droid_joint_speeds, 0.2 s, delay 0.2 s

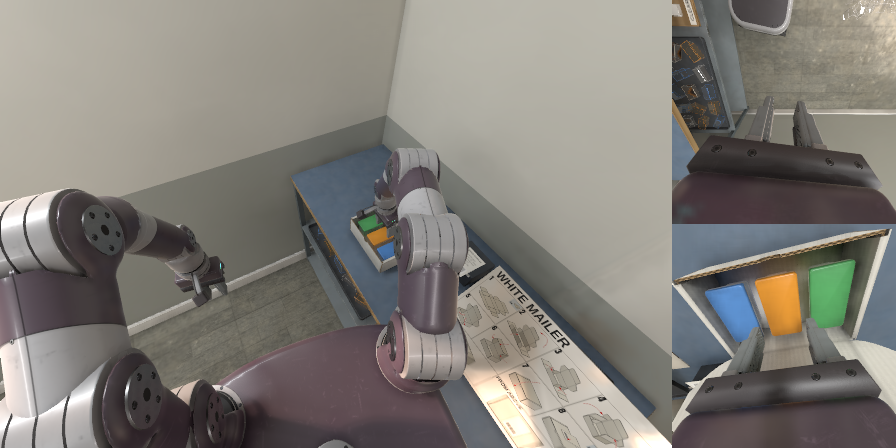R joints 19 49 29 71 -17 28 77, 496 -372 108, 3 -16 -99, 99 16 0, 60. L joints 2 7 41 105 0 29 -2, 366 198 227, -4 0 -100, 1 100 0, 30. Torso joints 856. Base. Head -18 53. Camera 14 -24 883, 57 -18 -80, -31 -95 0

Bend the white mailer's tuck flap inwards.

[0.00, 0.02, -0.03, 0.03, -0.01, -0.02, 0.01, 0.37, 0.01, 0.01, 0.02, -0.02, 0.00, 0.00, -0.01, 0.68, 0.092, 0.000, 0.000, 0.00, 0.00, 0.00]
